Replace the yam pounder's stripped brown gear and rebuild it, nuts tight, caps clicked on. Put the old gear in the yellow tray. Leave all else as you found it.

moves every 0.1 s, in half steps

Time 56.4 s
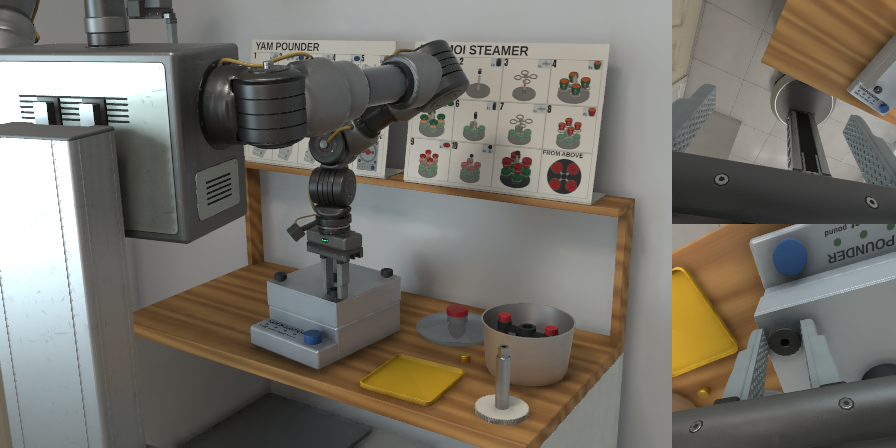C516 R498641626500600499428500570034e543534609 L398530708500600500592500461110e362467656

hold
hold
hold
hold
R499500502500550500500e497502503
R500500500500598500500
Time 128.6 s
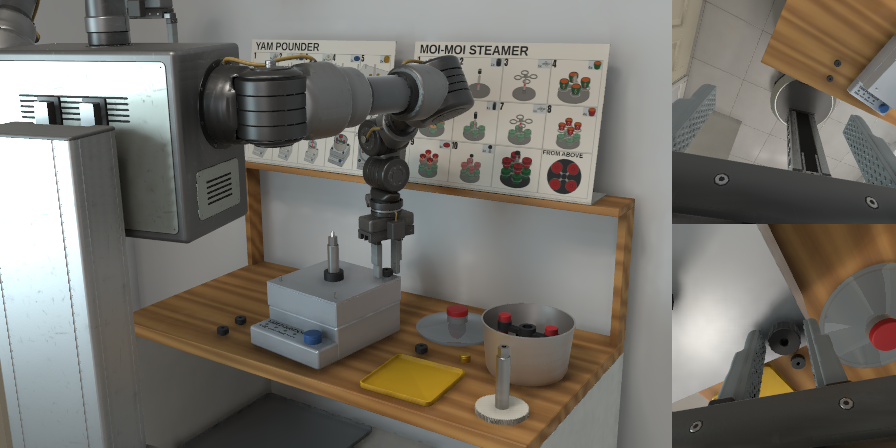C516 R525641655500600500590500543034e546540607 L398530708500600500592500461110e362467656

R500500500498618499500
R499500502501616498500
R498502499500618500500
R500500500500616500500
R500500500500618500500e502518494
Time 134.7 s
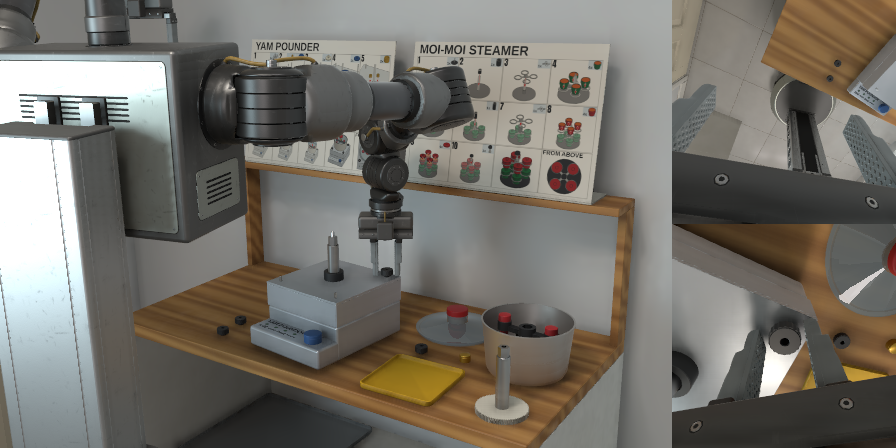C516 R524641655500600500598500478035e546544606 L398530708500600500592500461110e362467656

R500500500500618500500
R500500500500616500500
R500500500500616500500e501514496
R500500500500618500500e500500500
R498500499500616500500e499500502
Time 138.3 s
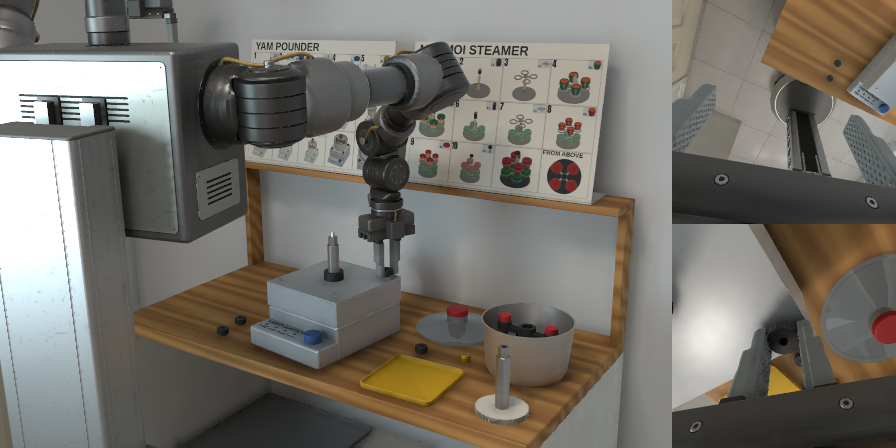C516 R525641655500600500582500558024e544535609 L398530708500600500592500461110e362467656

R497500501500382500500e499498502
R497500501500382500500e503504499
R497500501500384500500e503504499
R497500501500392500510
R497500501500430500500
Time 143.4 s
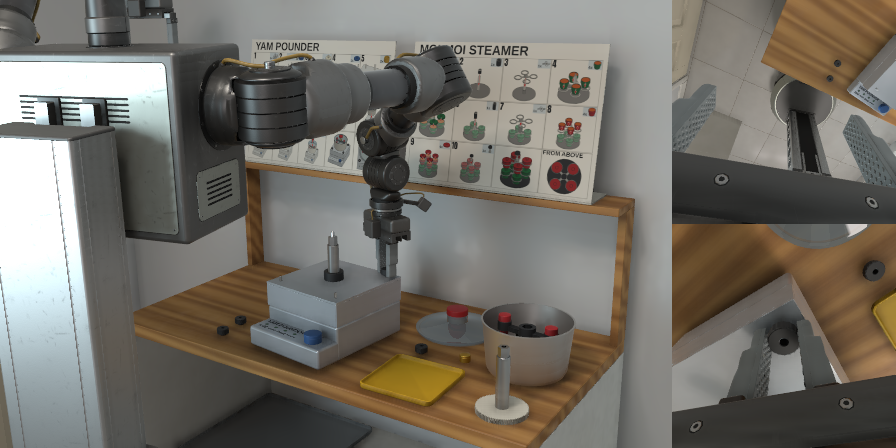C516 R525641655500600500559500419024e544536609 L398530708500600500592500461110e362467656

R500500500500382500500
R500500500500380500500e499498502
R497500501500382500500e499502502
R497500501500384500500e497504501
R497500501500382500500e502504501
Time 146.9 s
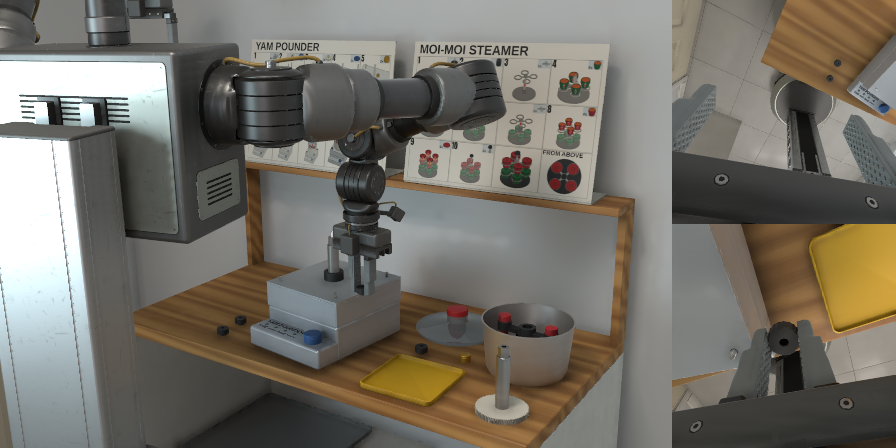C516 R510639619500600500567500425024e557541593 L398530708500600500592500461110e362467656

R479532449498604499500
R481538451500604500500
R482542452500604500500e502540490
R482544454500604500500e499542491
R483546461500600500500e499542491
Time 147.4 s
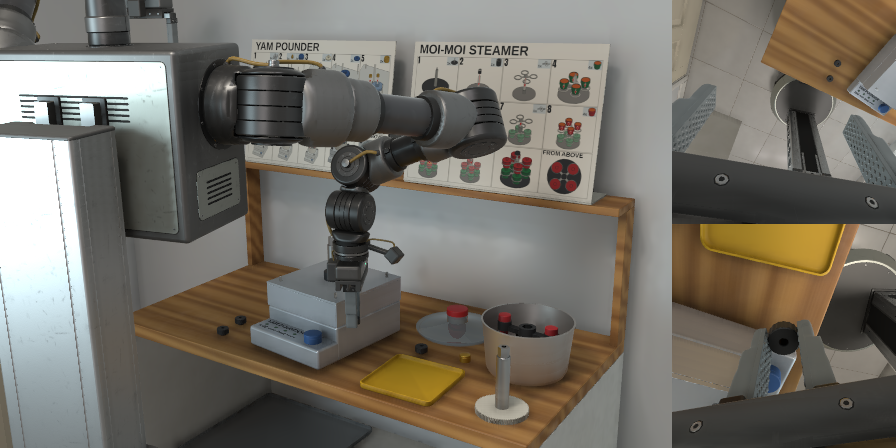C516 R505650606500600500475500403024e558552590 L398530708500600500592500461110e362467656

R488546471500594500500
R493550484500574500500
R499554493500550500500
R501558498500524500500
R500560500
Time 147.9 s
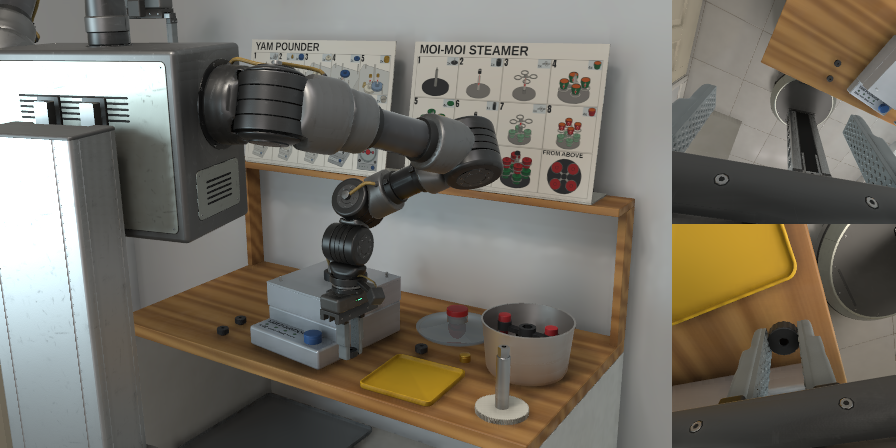C516 R504665603500600499432500427024e556564587 L398530708500600500592500461110e362467656

R498554499
R500542500502500501500
R500528500
R500518500
R498510499
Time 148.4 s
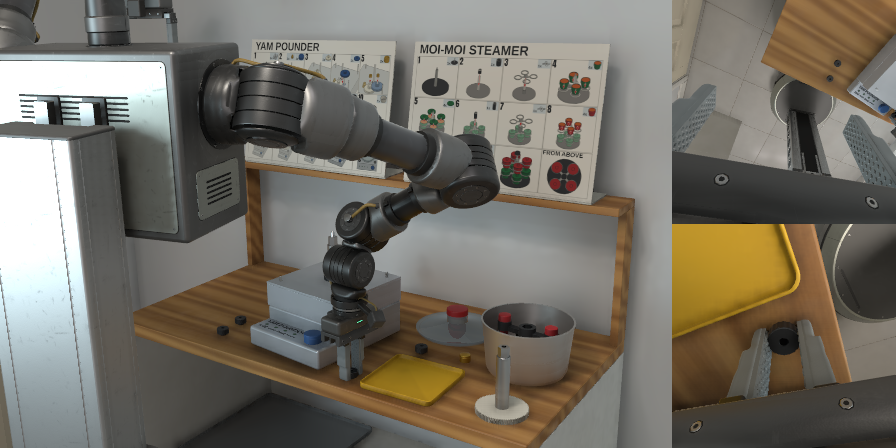C516 R504673603500600500432500427024e554572585 L398530708500600500592500461110e362467656

hold
hold
R500500500
hold
hold
hold
R500500500500500500522
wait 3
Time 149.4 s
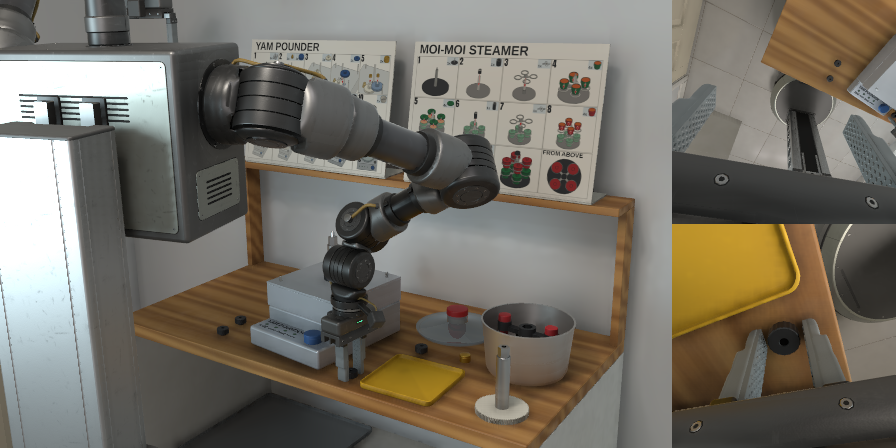C516 R504674603500600500432500427032e554572584 L398530708500600500592500461110e362467656

hold
hold
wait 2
R500486500
R500472500
R500454500
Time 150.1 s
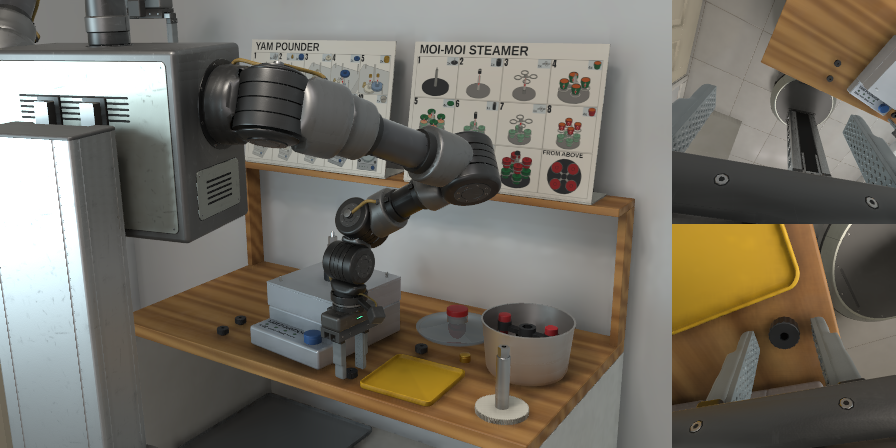C516 R504670603500600500432500427046e555570585 L398530708500600500592500461110e362467656

R499442497498498499524
R500430500497486497500
R501422503494470493500
R500406517493444486500e471406583
R498394538490422481500e439372616
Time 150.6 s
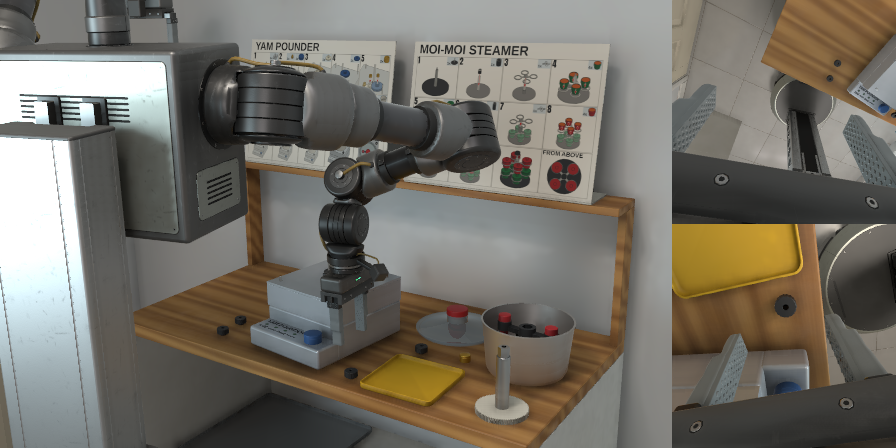C516 R504651604505600498451501413070e554555594 L398530708500600500592500461110e362467656

R496394565492414477500e420362615
R492404585494416476500e408370595
R489406597499414476500e408376573
R489406599503414475500e408380552
R488410601507414477500e429396528
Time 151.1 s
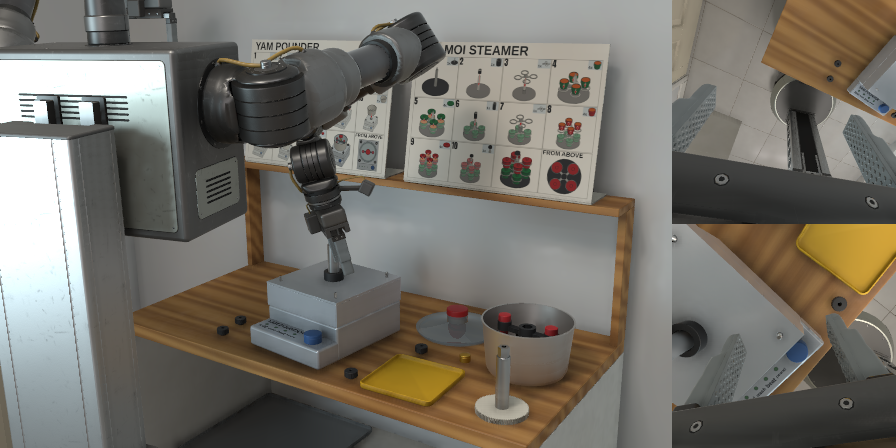C516 R502624627526596509530501404070e531519617 L398530708500600500592500461110e362466656

R486416604511416478500e457420506
R486430604514422482500e483448493
R485452597514428486500e503474488
R487488577513434490500e529518488
R491522550514442493500e543552489
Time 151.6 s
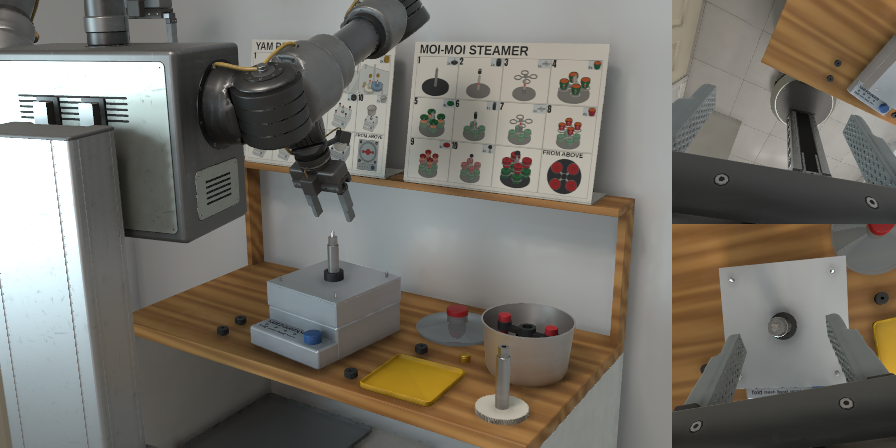C516 R498608652524589538585500448070e528509616 L398530708500600500592500461110e362467656

R496550522510462496500
R500564506507480499500
R498570499
R499564497502498501500
R499552497
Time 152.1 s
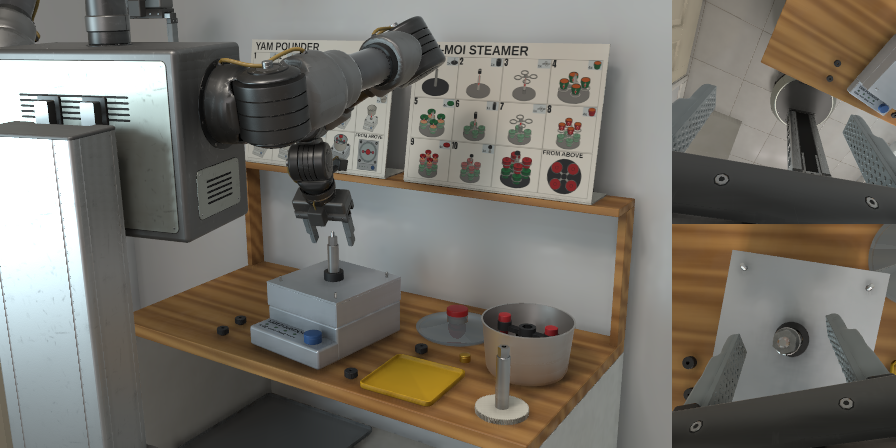C516 R497624656517587547594500465070e534526617 L398530708500600500592500461110e362467656

R501536498
R501520498
hold
hold
hold
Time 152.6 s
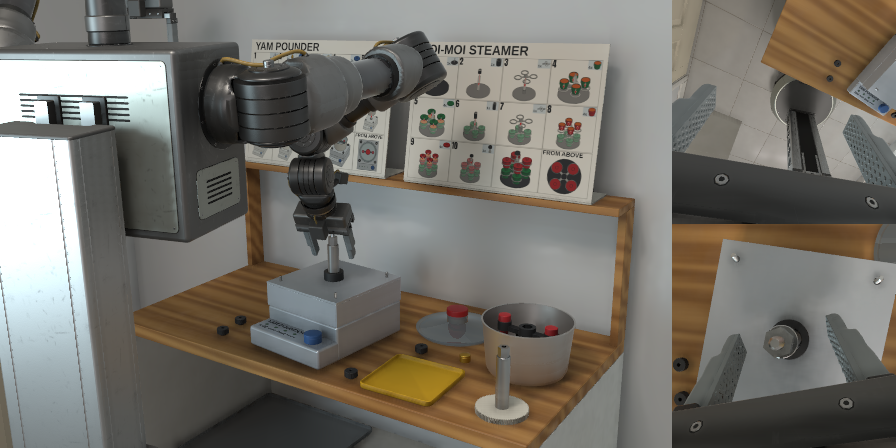C516 R497629655517587547594500465070e534531617 L398530708500600500592500461110e362467656

R500510500
R499524502
R502538501
R502546501
R502540501
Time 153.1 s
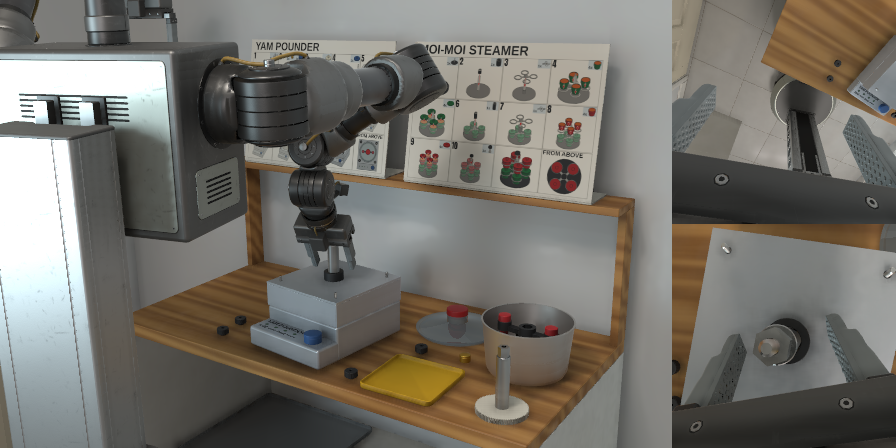C516 R497637656517587547594500465070e535537617 L398530708500600500592500461110e362467656

R500528500500502500460
R500514500500502500460
R498504499500500500460
R498500499500500500460
R501498498500500500460
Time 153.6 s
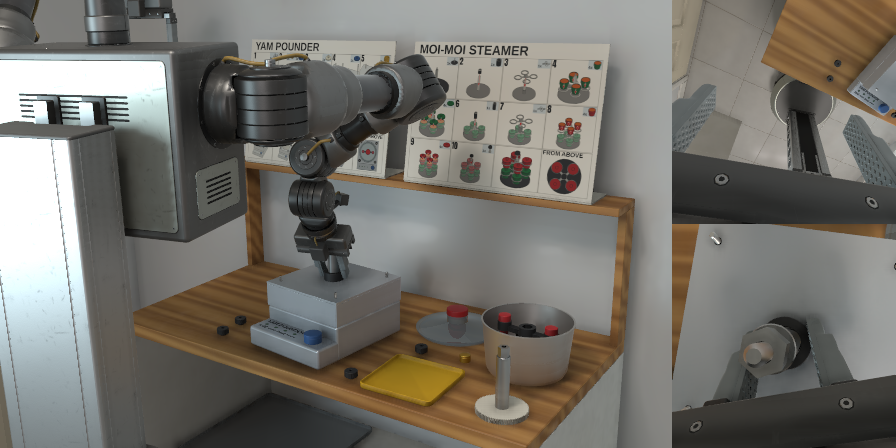C516 R497641656518587546593500464039e534541617 L398530708500600500592500461110e362467656

R501500498500500500490
R500500500500500500490
R500500500500500500490
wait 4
R500490500
R500476500
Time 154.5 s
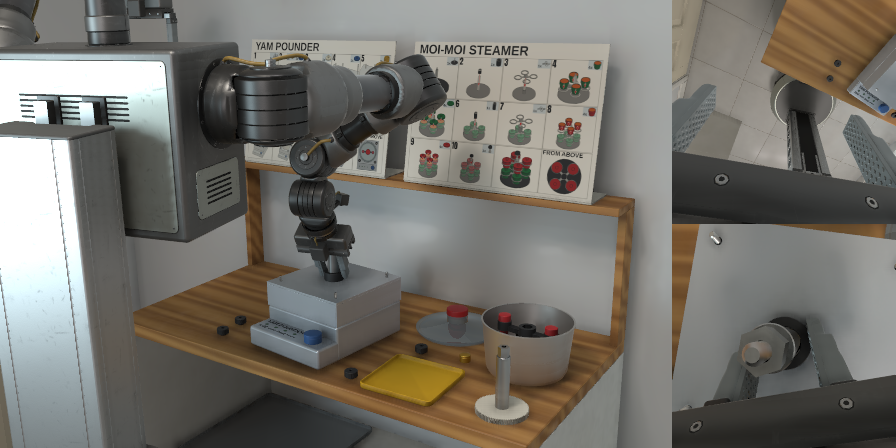C516 R497640656518587546594500465039e534541617 L398530708500600500592500461110e362467656

R500454500
R498438499
R496428499
R498426499
R500428500
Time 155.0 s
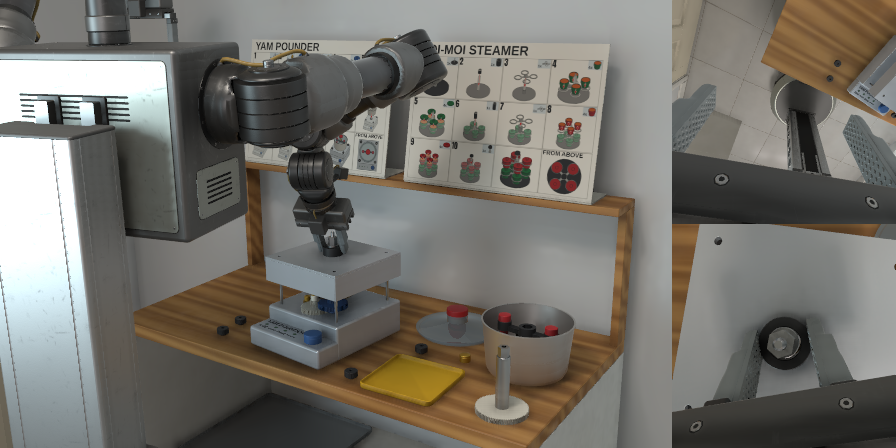C516 R497625656518587546593500464039e535528616 L398530708500600500592500461110e362467656

R500432500
R500430500
R500430500
R498430499
R498430499e496442483
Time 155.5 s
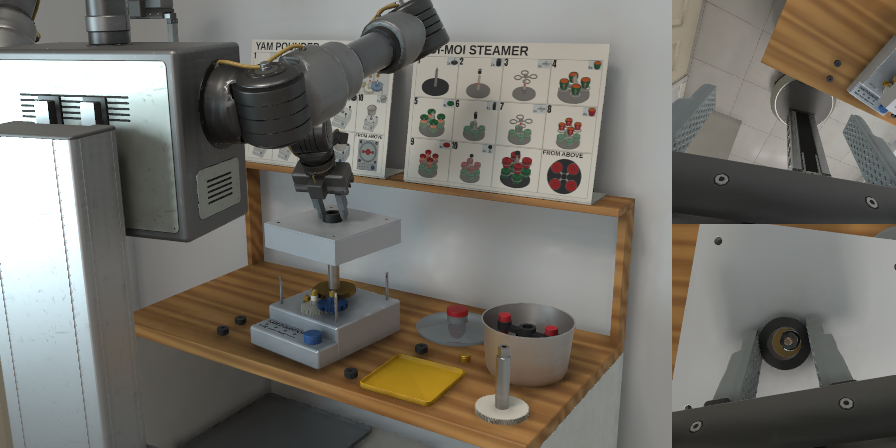C516 R498607656518587546593500464039e535513613 L398530708500600500592500461110e362467656

R496428500e495440481
R493430506e492444482
R482448523e482460497
R470468542e465480516
R454494561e451502536
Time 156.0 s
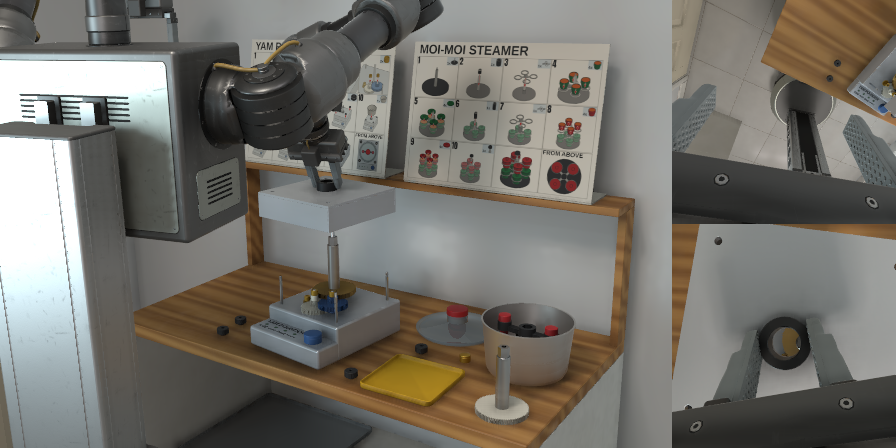C516 R495593659518587546593500464039e531502612 L398530708500600500592500461110e362467656

R443512574e442522548
R439526577e434532551
R441534578e432538551
R445544573e434546547
R447554569e433554544
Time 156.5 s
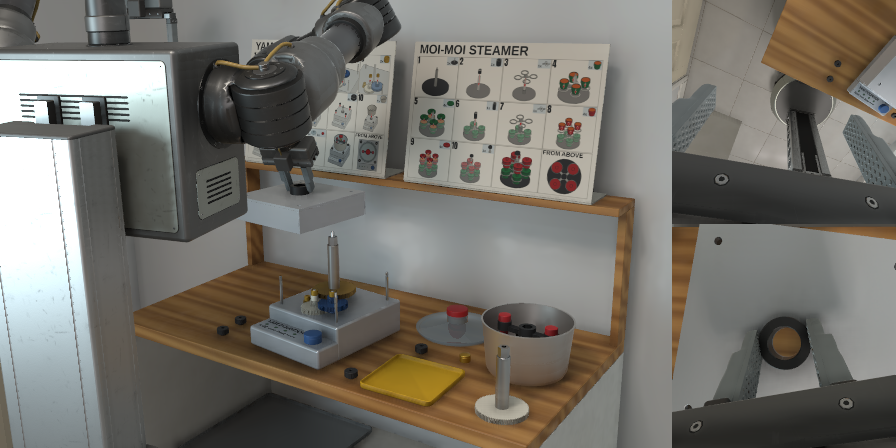C516 R480600679518587546593500464039e513511625 L398530708500600500592500461110e362467656

R449562564e435562539
R452566561e437566533
R456574556e438566527
R460578551e437568522
R470586538
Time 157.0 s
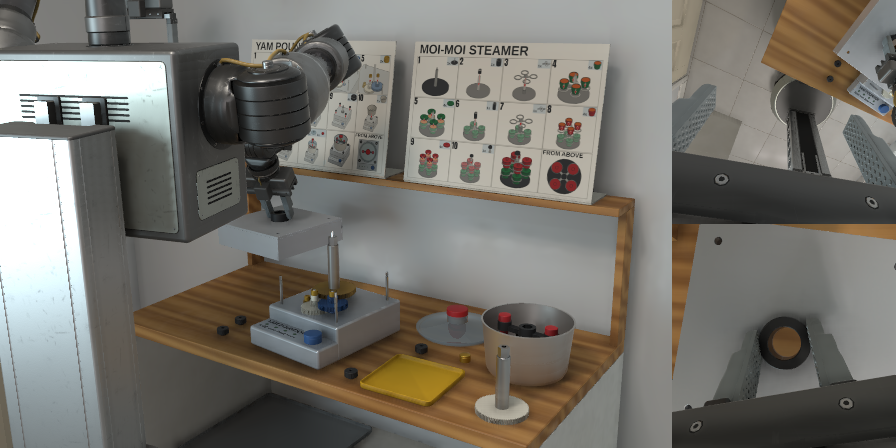C516 R467619697518587546593500464039e495529634 L398530708500600500592500461110e362467656

R480592524e467592506
R490600509e478600500
R498602499e488600493
R501592496
R501578496e490574487
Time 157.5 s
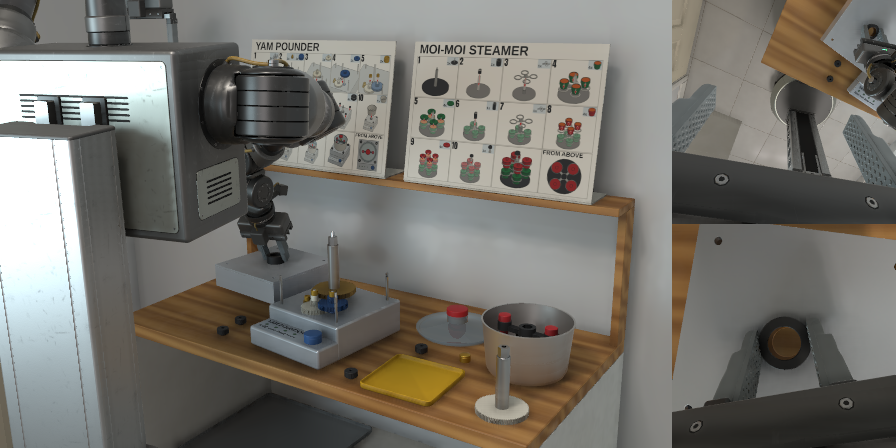C516 R463648702518587546593500464039e489554633 L398530708500600500592500461110e362467656

R499558497e493560486
R500540496
R499524497
R499516497
R501506498
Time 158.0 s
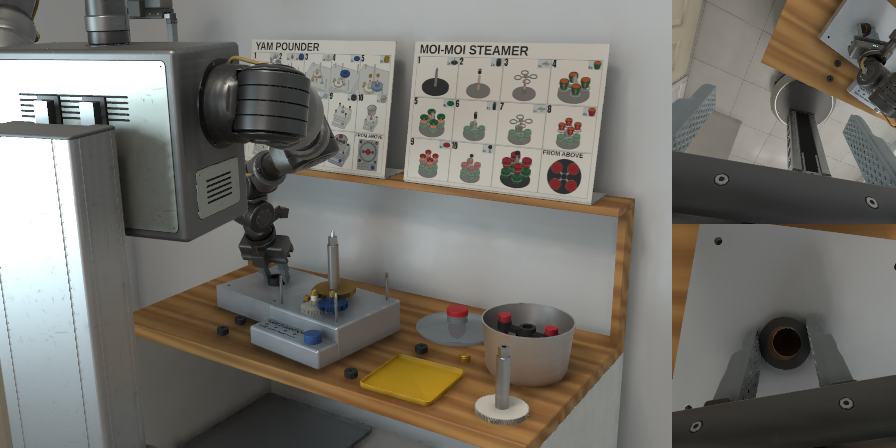C516 R463659702518587546593500464039e486564631 L398530708500600500592500461110e362467656

hold
hold
hold
R501502498500500500522
hold
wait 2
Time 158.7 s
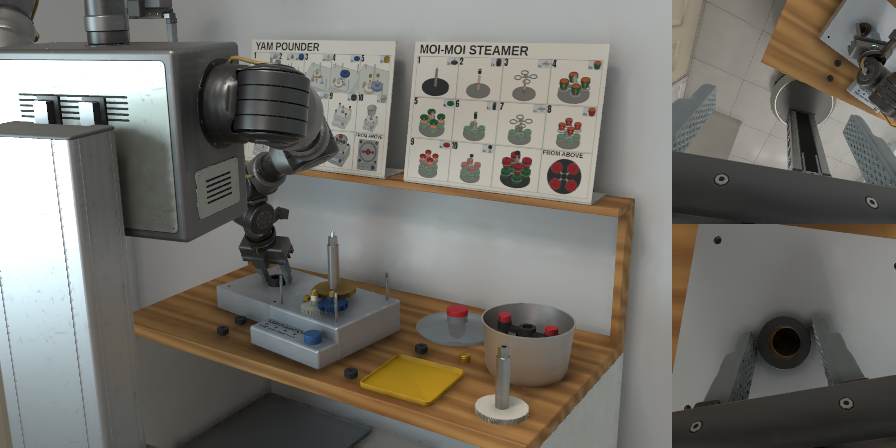C516 R463659701518587546593500465049e486565631 L398530708500600500592500461110e362467656

hold
hold
hold
hold
R500486500
R500468500500500500494
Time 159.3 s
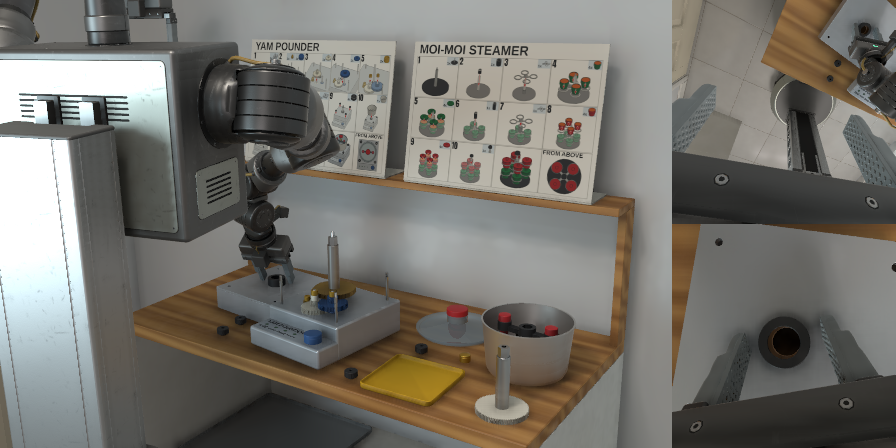C516 R463659701518587547593500464061e487564631 L398530708500600500592500461110e362467656

R503446497
R508430490497502501500
R524418467490508504500
R540412443482514508500
R555410427478518511500
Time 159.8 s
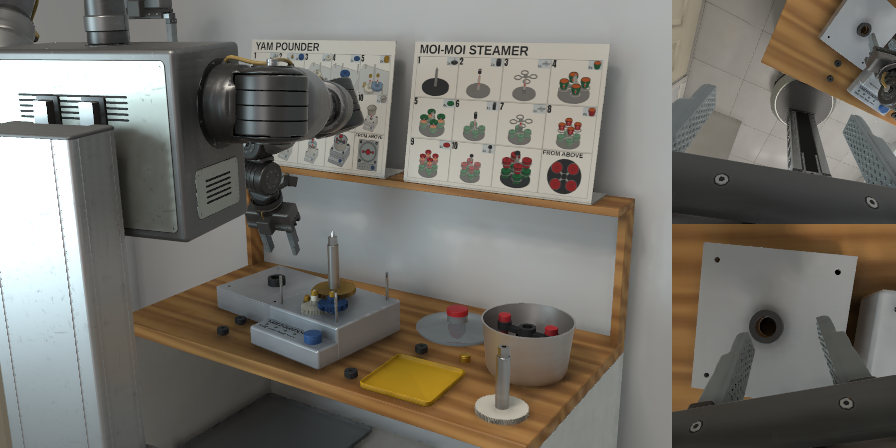C516 R469637693517591538591501458055e499550632 L398530708500600500592500461110e362467656

R560416419476518512500e579418486
R562418415474520511500e569396482 Le503500499
R563418411473520513500e568388471
R562424409474522516500e575402459
R564438403472522517500e578420449
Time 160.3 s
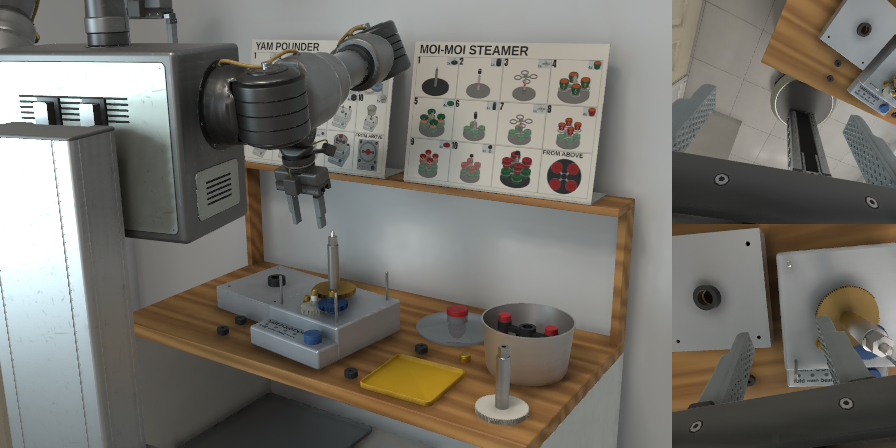C516 R484618672511598518583501444055e520525625 L398530708500600500592500461110e362467656

R563462407474522517500e577450447
R556488419476520516500
R539510446484514513500
R520520471491508507500
R504516489
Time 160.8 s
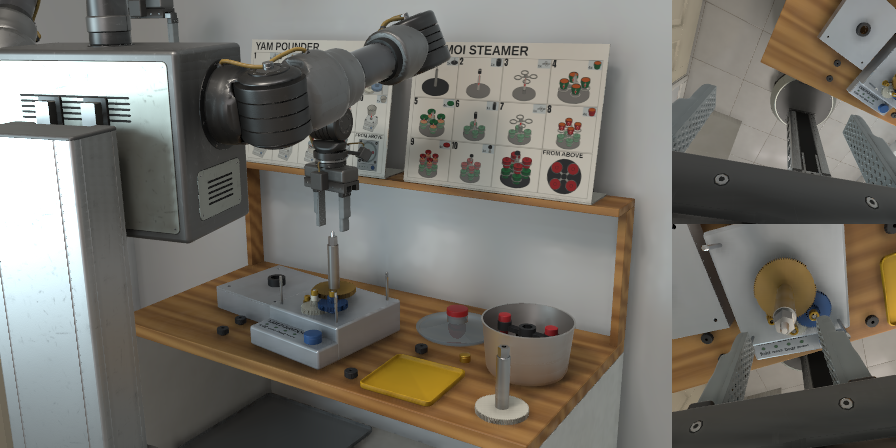C516 R497615654500600500573500432055e535521614 L399530708500600500592500461110e362467656

hold
hold
hold
hold
hold
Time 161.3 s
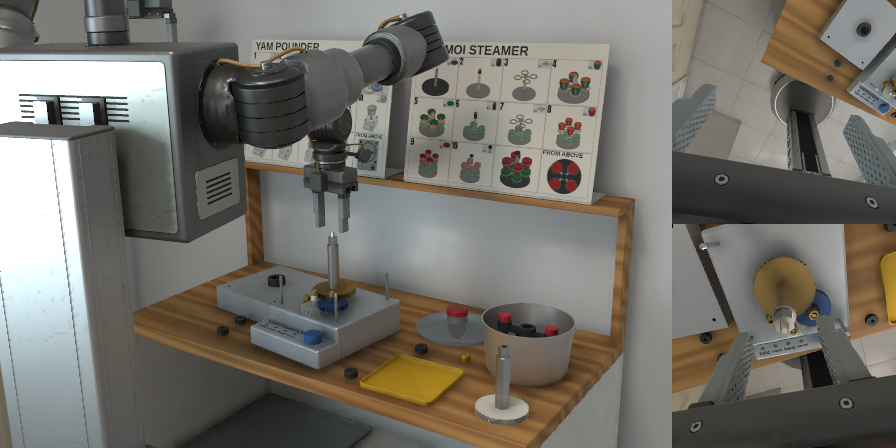C516 R497615654500600500573500432055e536521615 L398530708500600500592500461110e362467656

R503500499
hold
R500500500
hold
hold
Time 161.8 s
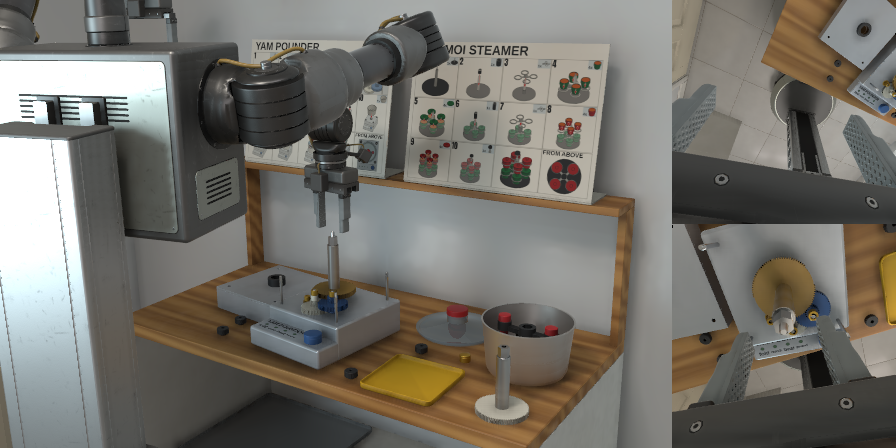C516 R497615654500600500573500432055e536521614 L398530708500600500592500461110e362467656

hold
R502510501
R502524501
R501544503
R501558503
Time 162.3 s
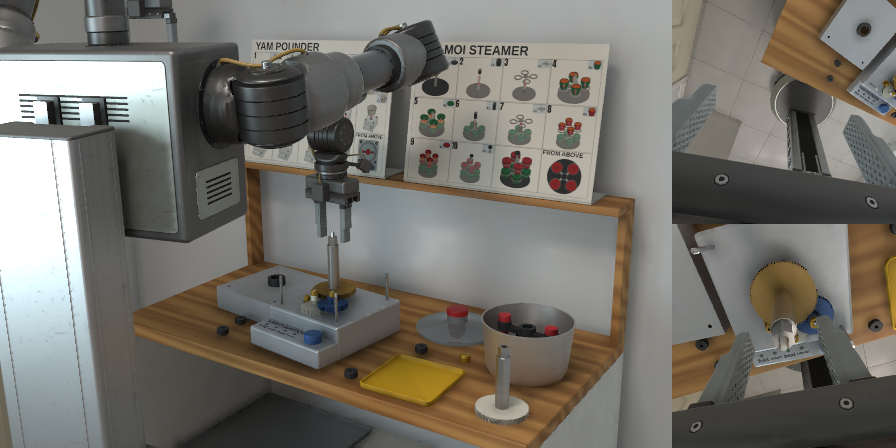C516 R497621654500600500573500432055e536525615 L398530708500600500592500461110e362467656

R500562500
R500560500
R501546498
R501528498500500500460
R498512499500500500460
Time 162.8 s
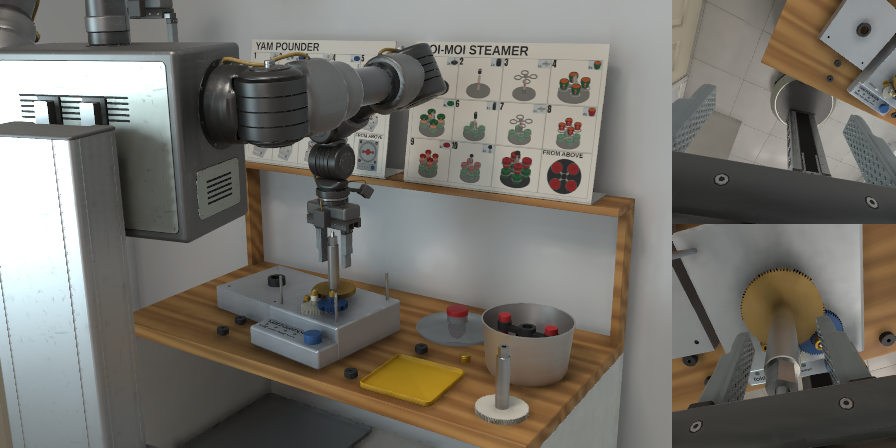C516 R497635654500600499573500432055e535535617 L398530708500600500592500461110e362467656

R500504500500500500460
R500500500502500501460
R500500500502500501463
hold
hold
hold
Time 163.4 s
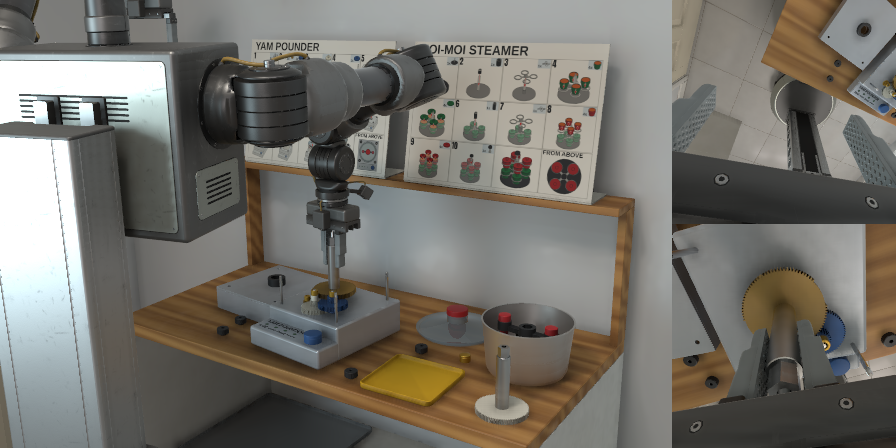C516 R497635654500600500573500432024e535536617 L398530708500600500592500461110e362467656

R502484501
R502468501e501470498
R501444498
R501426498
R501420498
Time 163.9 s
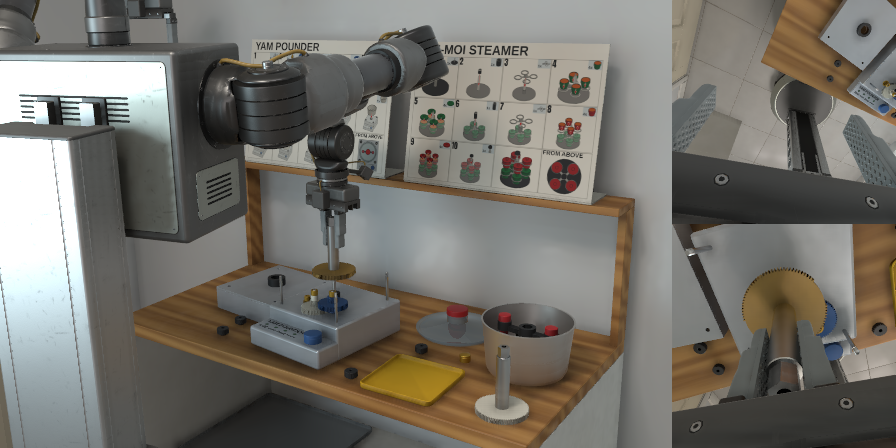C516 R497622654500600500573500432024e536527616 L398530708500600500592500461110e362467656

R501420498
R501416498
R500416500e496440488
R500418500e488426487
R501422496e487426484
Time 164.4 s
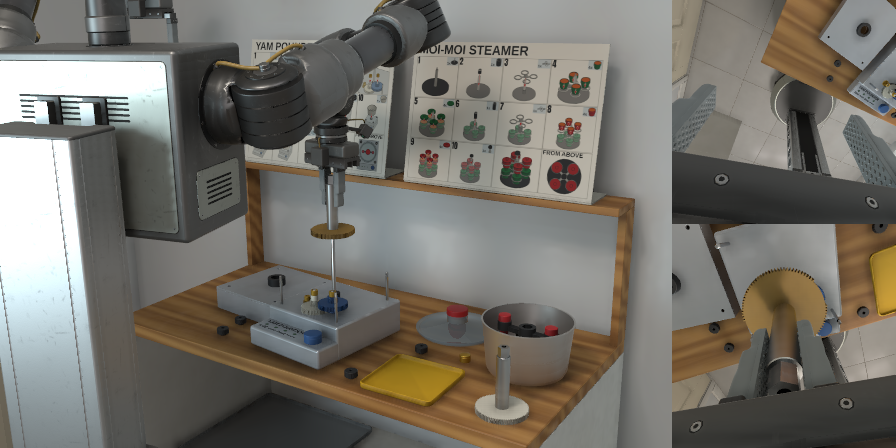C516 R497601654499600500573501432024e536511612 L398530708500600500592500461110e362467656

R507434488e497446480
R516454476e513466473
R529494454
R544530432
R554558418
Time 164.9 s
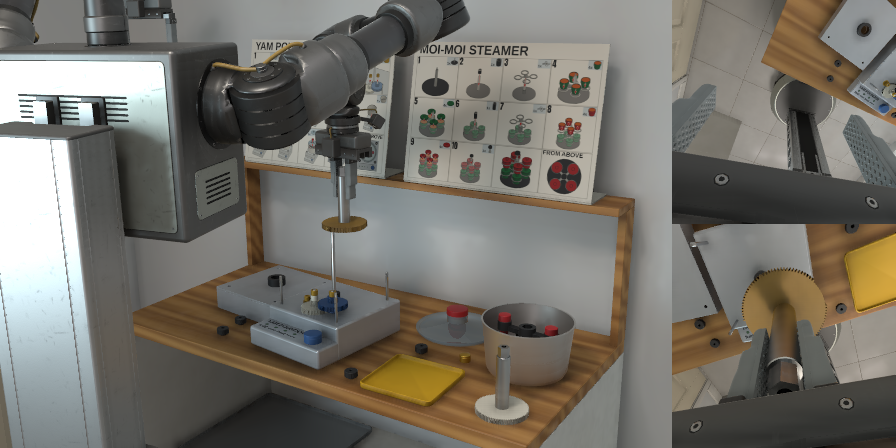C516 R505598643500600501573500432024e543505603 L398530708500600500592500461110e362467656

R556572414
R554582412
R550582417498500499500
R549586416
R550586417
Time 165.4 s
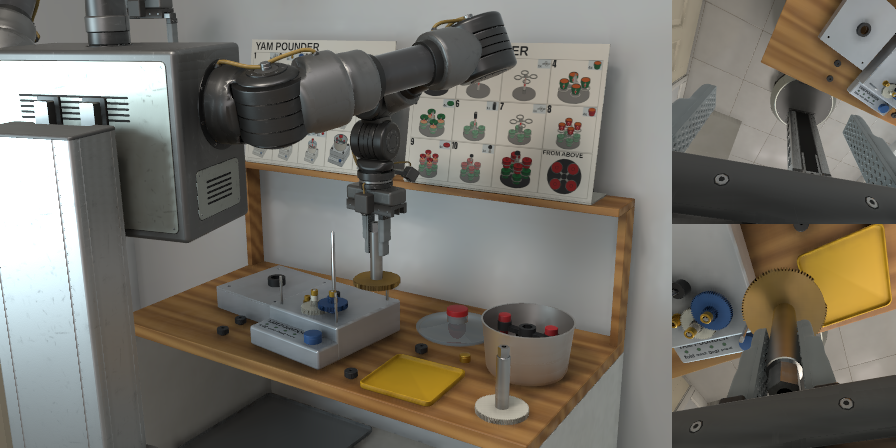C516 R519621620500600500573500432024e559521587 L398530708500600500592500461110e362467656

R552584417
R550584417
R546576423
R539564434
R527546455
